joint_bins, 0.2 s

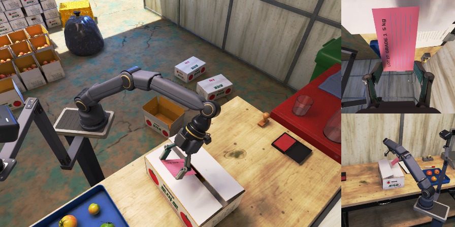R joints 16 48 -18 46 -24 100 -74, 514 -312 263, -46 -42 -78, 67 -74 0, 76. Camera 563 -714 925, -8 69 -72, 99 11 0

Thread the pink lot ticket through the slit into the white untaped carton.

129 131 127 131 127 124 129 193
